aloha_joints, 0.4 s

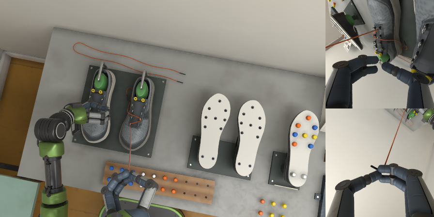R joints -60 50 141 -85 -97 -139, 447 4 691, 87 17 -47, -38 83 -40, 0, tips 0 -5 128, 12 5 131, -12 4 130. L joints 11 8 98 18 -74 -107, 613 178 165, 35 -78 -52, 47 63 -62, 6, tips 0 12 129, 12 -11 131, -12 -11 131. Torso joints 674. Base. Camera 489 -66 1452, 13 4 -99, 19 -98 -1
[0.200, 0.140, 1.709, 0.321, -1.287, -1.866, 0.05, 0.000, 0.012, 0.129, 0.012, -0.011, 0.131, -0.012, -0.011, 0.131, -1.040, 0.877, 2.460, -1.483, -1.691, -2.423, 0.00, 0.000, -0.005, 0.128, 0.012, 0.005, 0.131, -0.012, 0.004, 0.130, 0.674, 0.000, 0.000, 0.000]

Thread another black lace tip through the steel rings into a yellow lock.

[0.200, 0.139, 1.709, 0.322, -1.286, -1.866, 0.05, 0.000, 0.012, 0.130, 0.012, -0.010, 0.131, -0.012, -0.011, 0.131, -1.009, 1.077, 2.378, -1.550, -1.679, -2.524, 0.00, 0.000, -0.003, 0.127, 0.012, 0.002, 0.129, -0.012, 0.003, 0.129, 0.674, 0.000, 0.000, 0.000]
